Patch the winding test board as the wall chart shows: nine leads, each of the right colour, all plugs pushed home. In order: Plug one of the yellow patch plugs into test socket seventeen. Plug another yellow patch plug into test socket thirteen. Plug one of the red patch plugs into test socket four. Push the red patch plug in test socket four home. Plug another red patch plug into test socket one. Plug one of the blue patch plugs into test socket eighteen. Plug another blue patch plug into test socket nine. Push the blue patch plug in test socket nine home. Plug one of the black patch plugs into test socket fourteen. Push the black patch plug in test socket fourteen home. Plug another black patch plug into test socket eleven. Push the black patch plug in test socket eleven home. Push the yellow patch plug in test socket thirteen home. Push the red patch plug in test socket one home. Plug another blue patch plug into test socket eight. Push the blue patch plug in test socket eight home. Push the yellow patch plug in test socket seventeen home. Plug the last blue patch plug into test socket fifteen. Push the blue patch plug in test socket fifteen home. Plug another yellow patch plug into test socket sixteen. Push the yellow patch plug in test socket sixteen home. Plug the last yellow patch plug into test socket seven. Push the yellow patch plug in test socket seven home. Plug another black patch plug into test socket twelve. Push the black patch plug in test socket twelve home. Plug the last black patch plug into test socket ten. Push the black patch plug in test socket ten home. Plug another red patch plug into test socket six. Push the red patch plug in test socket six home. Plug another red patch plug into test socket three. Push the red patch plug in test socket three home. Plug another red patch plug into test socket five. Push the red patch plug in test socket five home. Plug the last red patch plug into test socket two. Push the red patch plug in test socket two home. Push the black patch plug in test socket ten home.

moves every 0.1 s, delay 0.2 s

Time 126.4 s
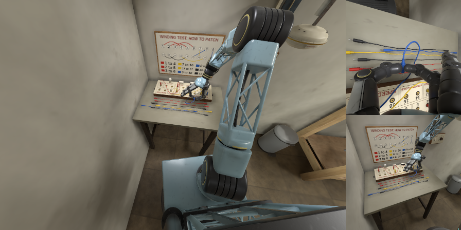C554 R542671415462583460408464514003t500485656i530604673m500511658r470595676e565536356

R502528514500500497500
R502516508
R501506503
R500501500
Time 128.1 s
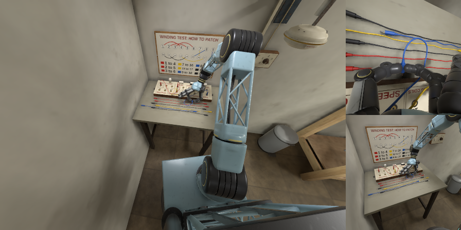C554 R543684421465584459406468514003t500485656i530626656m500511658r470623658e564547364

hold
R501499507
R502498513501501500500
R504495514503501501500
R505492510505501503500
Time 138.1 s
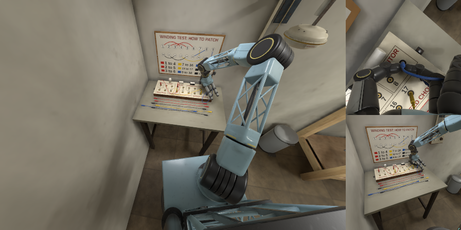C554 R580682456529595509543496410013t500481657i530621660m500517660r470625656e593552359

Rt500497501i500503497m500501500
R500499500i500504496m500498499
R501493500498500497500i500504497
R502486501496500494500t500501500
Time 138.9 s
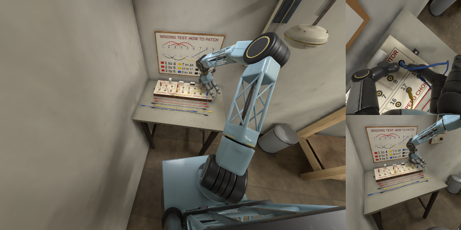C554 R581675456537593504542487410017t500479658i530624657m500519660r470624657e588551360

hold
hold
Rt500501500m500499500
Rt500505500m500495500
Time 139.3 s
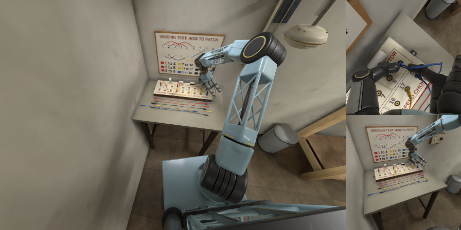C554 R581675456539592502542484411017t500479658i530625657m500519660r470624657e587551361

hold
Rt500505500m500495500
Rt500504500m500495500
Rt500504500m500495500
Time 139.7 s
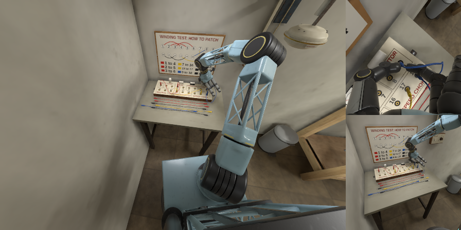C554 R581675456539592502542484411008t500483658i530625657m500514660r470624657e587551361

Rt500504500m500495500
Rt500499500m500498500
Rt500505496i500497502m500491495r500497502
Rt500511493i500493506m500483489r500493506
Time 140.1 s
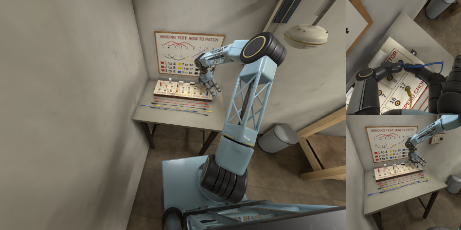C554 R581674456539592502542484411002t500486659i530625657m500511661r470624657e587551361

Rt500515490i500493506m500477484r500492506
Ri500492506m500478485r500492506
Rt500515490i500492506r500492506
R501503499i500492506r500492505
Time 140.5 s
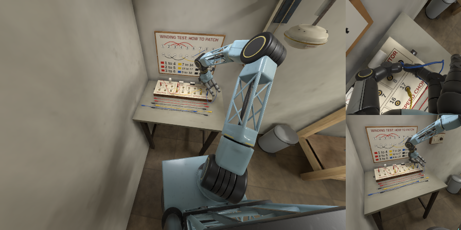C554 R581674456539592502542484411000t500486658i530616664m500509660r470615664e587551361

R501505499i500492505r500492505
R500508499i500492505r500492505
R500510499i500492505r500492504
R501512499t500515491i500492505m500477485r500492504
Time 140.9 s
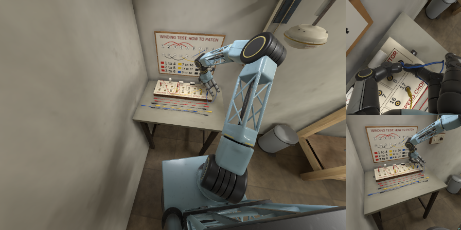C554 R581675457539592503542485411000t500486658i530607670m500510660r470607670e587551361

R502512499i500493504r500493504
hold
R501510499r500496503
hold
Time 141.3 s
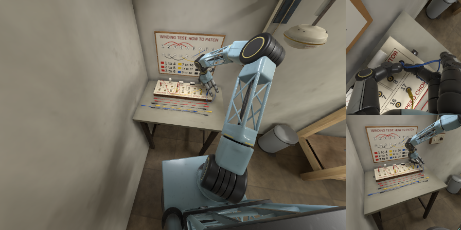C554 R581676457539592503542485410000t500486657i530599675m500510660r470598674e587552362

hold
R501505498t500513492i500501499m500479486r500500499e504503500
R501500498t500505496i500511494m500490493r500511494
Rt500496499i500516490m500504498r500524485
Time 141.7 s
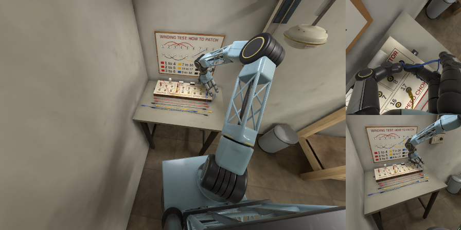C554 R581676457539592503542485411000t500486657i530598675m500510660r470596676e588552362

R501500499t500492500i500516490m500511500
Rt500491501i500514490m500513502r500516489
R500498500501500500500t500493501i500512490m500509502r500509492
R498492500506500502500t500497501i500507494m500503501
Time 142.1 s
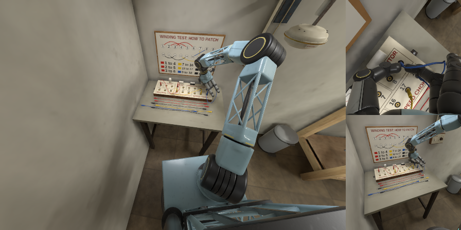C554 R581676456539592502542484411015t500480657i530617664m500518659r470619662e588552361

R497484501511500505500i500505496
R495475501515499508500
R492469503517499511500r500501500e499460466
R490457507513499513500e488459467
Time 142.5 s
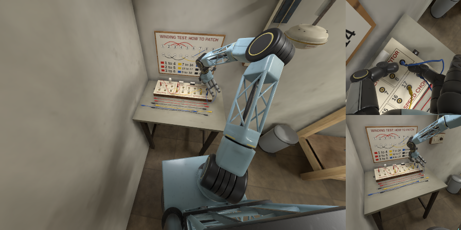C554 R580670457533593516543500410021t500477658i530624658m500521660r470624657e590544354

R490458509507499511500e493473476
R495477507502499506500e501490489
hold
hold
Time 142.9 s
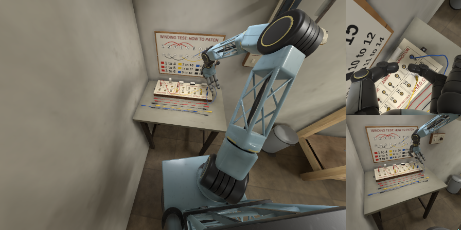C554 R576655460520594528542517411021t500477658i530625657m500521660r470625657e587532344

hold
hold
hold
hold
R499496496500506501500
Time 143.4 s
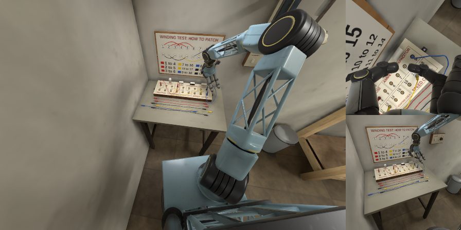C554 R576656461519594528542517411021t500477658i530625657m500521660r470625657e588532344

R499493492499512501500
R498488486498520501500
R498486482497528502500
R496486478497534502500
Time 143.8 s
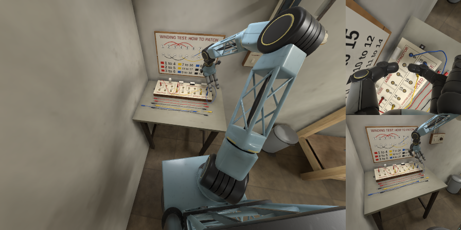C554 R576652456523595521520517404021t500477658i530625657m500521660r470625657e584530343

R496489475497539503500
R496495474497542504500
R497498473497543504500
R497501473498544504500
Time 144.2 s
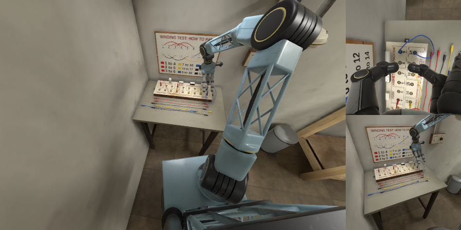C554 R574648445525597503462513408021t500477658i530625657m500521660r470625657e576526342

R496501472499544505500
R497501472499544505500
R497501472500544505500
R496501473501544505500
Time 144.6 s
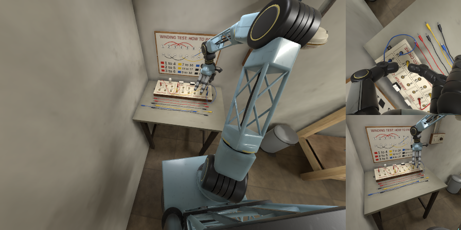C554 R573648434517598490418509444021t500477658i530625657m500521660r470625657e573524340

R497500473502544504500
R498500472502544504500
R497501472503543504500
R498501472503543503500
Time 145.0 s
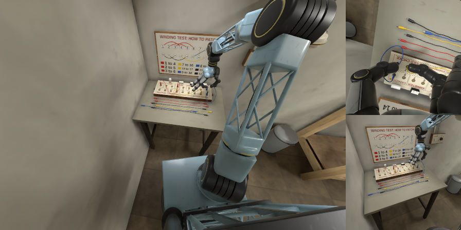C554 R571649422503599487400505508021t500477658i530625657m500521660r470625657e571518333

R498500472504544502500
R498500473504544501500
R498500472504543501500
R498501472504543500500
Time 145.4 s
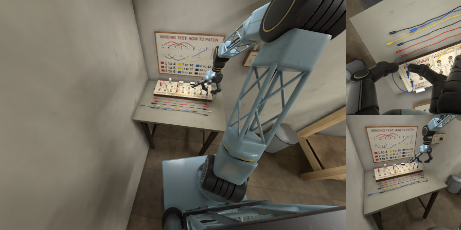C554 R569649409494600495433499574021t500477658i530625657m500521660r470625657e567510322

R497501473504543499500
R497501474503541498500
R498502475503539498500
R498516477503536498500
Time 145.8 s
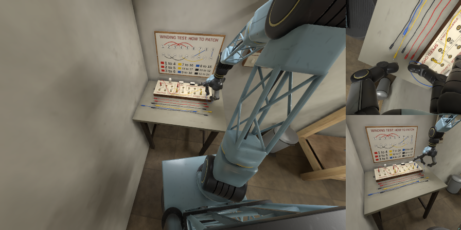C554 R569650399495600504483495598021t500477658i530625657m500521660r470625657e560504310

R498535479502533498500
R498548486500523498500
R499551493500511499500
R499542498500504499500
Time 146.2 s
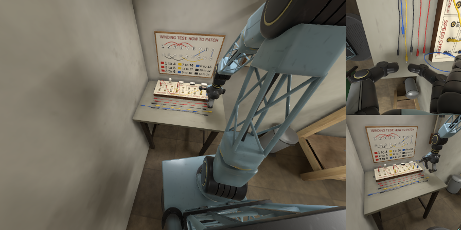C554 R568662390501600508530492595021t500477658i530625657m500521660r470625657e555504311

R500530499
R500515500
R500505500
hold
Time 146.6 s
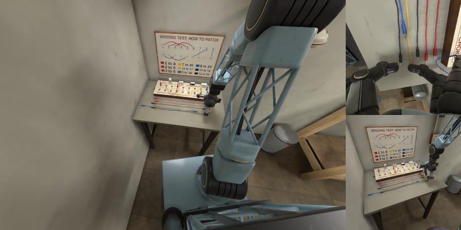C554 R568676390503600507534492594021t500477658i530625657m500521660r470625657e556510322

hold
R501510499500498500500t500501500m500499500
R502521498500496500500t500501499m500498499
R503530498500495500500t500503498i500497503m500495498r500498501
R503533497500496500500t500500499i500499500m500499500r500500499
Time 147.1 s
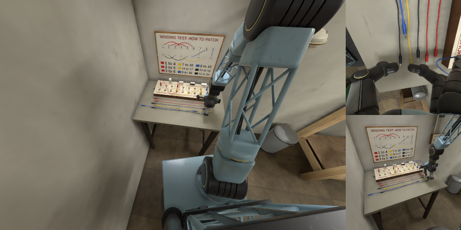C554 R568681389502600507531492595020t500477658i530625657m500520660r470625657e557512326

R502529497t500502499i500498502m500497499r500499501
R501521499501499500500t500500501i500501499m500501501r500502498
R500511499t500501500m500499500r500501500
Rt500501502i500499500m500496499r500497503
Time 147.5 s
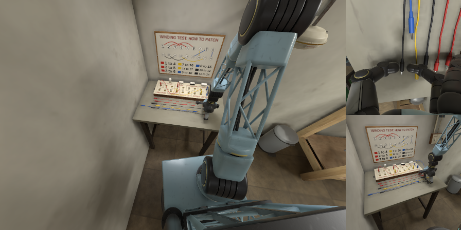C554 R569692388502600507527493596015t500479655i530622660m500517659r470624657e559517335

Rt500501502i500494505m500494498r500494505
Ri500491508r500491507
Ri500490508
Rt500505501i500492506m500492497r500492506
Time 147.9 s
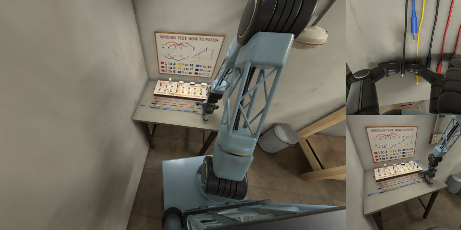C554 R569692389502600508527491596009t500481654i530620661m500513657r470618663e560517335

R501506502t500510498m500485492r500492505
Ri500492506r500492505
Rt500507499m500490495
Rt500508499m500489495r500494503
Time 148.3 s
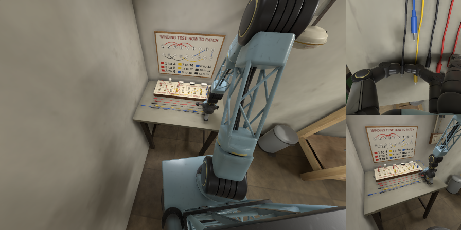C554 R569692389502600509526491596004t500483654i530619662m500510657r470610669e560517335

Ri500492506m500488494
Rt500509498m500487493r500494503
Rm500486493r500494503
R500500501t500510497m500485492
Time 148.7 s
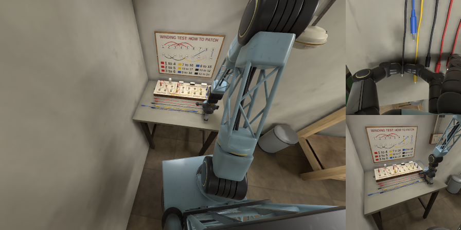C554 R569692389502599510526490596004t500484654i530617664m500511657r470606670e560517335

R500489500497500501500i500493505m500484492r500494503
R500473500496493501500t500512495i500494505m500482490r500495503
R499457501494484501500t500512494i500495503m500481488r500496502
R493459505494476503500
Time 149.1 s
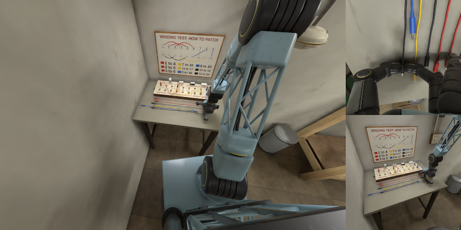C554 R569686388501600508522492597003t500485656i530611668m500511659r470600673e560514330

R485473510497470507500t500514493i500499501m500479487r500497502e526495483
R480485514500467509500e533503493
R476490516501464512500e536508502
R473493517500463513500t500513492i500503498m500478485r500498501
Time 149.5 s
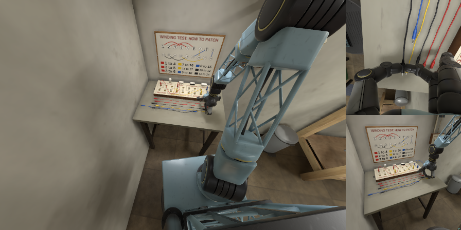C554 R565674391494600502488497599002t500486657i530604673m500511659r470597675e569511322

R474495518499464513500e526516517
R475496516499467513500e516518521
R475498516499468513500e514521525
R477502518499467515500e518527531
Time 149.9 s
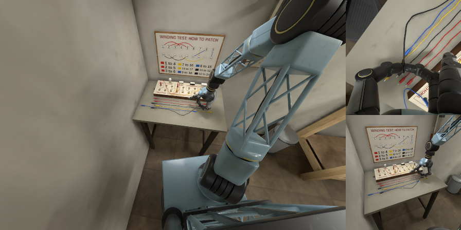C554 R553671398477597494439490579002t500486657i530606671m500511660r470596676e578517328

R478505520498466517500e521534536
R476508523497465518500e510541545
R477511526496465517500e492544552
R484519530496475510500e485543549
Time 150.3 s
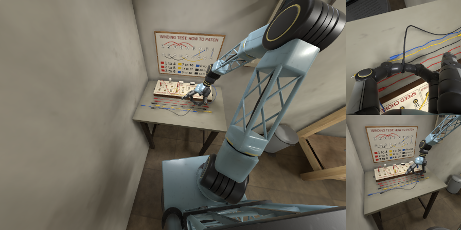C554 R542672406463590476412474541002t500486657i530606671m500511660r470595676e584530343

R494524531497488502500e488539540
R500522526498496498500e492530528
R502517520499499497500e493520518
R501510511
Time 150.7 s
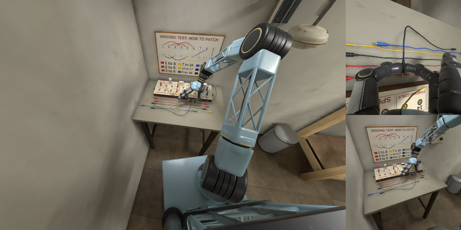C554 R537681419463584459407466514002t500486657i530606671m500511660r470595676e579547361

hold
hold
hold
hold
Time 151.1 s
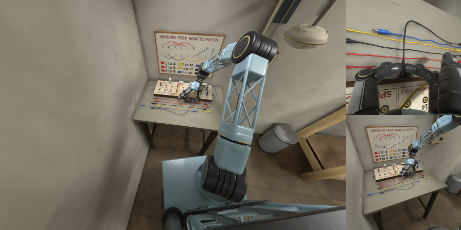C554 R538684422464584459407467514002t500486657i530606671m500511660r470595676e578550363

Ri500505496r500504498
Rr500514492
hold
Rr500514492
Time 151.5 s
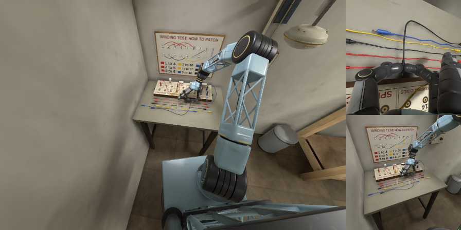C554 R538684422465584459407467514002t500486657i530606671m500511660r470600674e579550363

Rr500513491
Ri500506496r500513491
Rr500512490
Rr500509493
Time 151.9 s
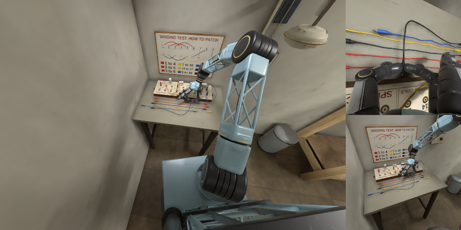C554 R538684422465584459407467514002t500486657i530606672m500511660r470618663e578550363

Ri500505496
hold
hold
R502498506501500500500
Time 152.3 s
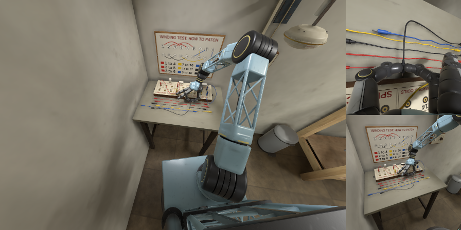C554 R538684422465584459407467514002t500486657i530608670m500511660r470625656e579550363

R503497512
R505495512502501501500
R505493510504502503500
R506491510508503503500
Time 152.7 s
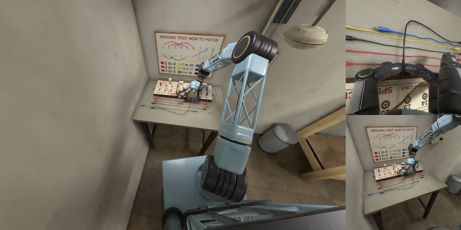C554 R539683425464584460407467513002t500486657i530606671m500511660r470625657e579551364

R505492510510504502500
R503494508513505501500
R502496505514505500500
R502496503515506499500
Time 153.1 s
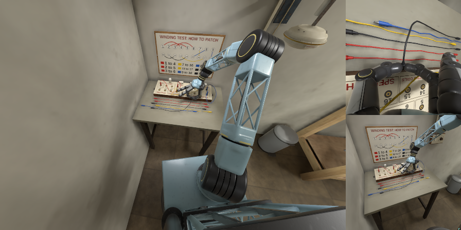C554 R541680429459588474409462514003t500486658i530606671m500512661r470625657e583545358

R501496503515506499500
R501497502513506499500
R501498502511505499500
R500498501507503499500
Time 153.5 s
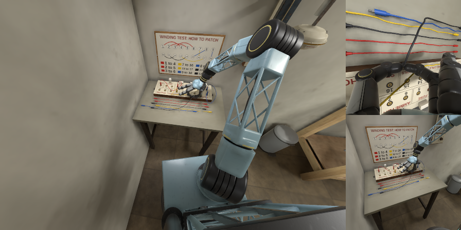C554 R541679430460591496409461513003t500486658i530606671m500512661r470625657e585536350

hold
hold
hold
hold
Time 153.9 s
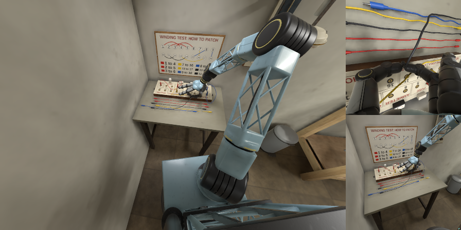C554 R541678431461592503409461514003t500486658i530606671m500512661r470625657e585534347

R501493495501500499500
R501484490501499499500
R495471488500492500500
R486464491497483502500
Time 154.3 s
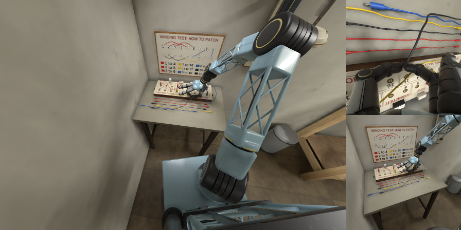C554 R542675429461592504409461513003t500486658i530606671m500512661r470625657e585531344

R476462500494473503500
R467464508491465502500
R463475518491462498500
R461485526493463495500
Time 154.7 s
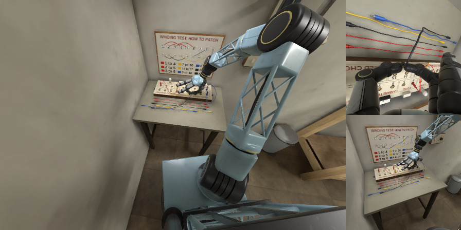C554 R532659428461591483411458481003t500486658i530606671m500512661r470625657e582531346

R464494533494467490500
R472502540497472483500e453550548
R481510541501479478500e456549541
R493521535505489477500e457535527
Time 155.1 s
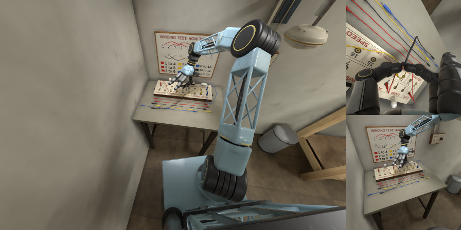C554 R519655441488592463425467443003t500486658i530606671m500512661r470625657e565549366

R499526526507496480500e459519515
R501525515507499485500e467509507
R501518508505500490500
R501509503503500495500
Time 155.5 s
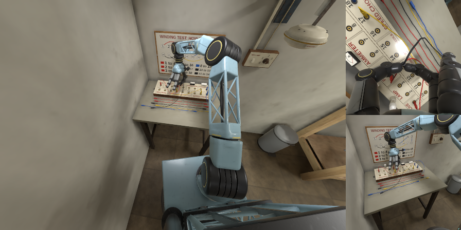C554 R518665453518594469425492434003t500486658i530606671m500512661r470625657e549559374

hold
hold
hold
hold
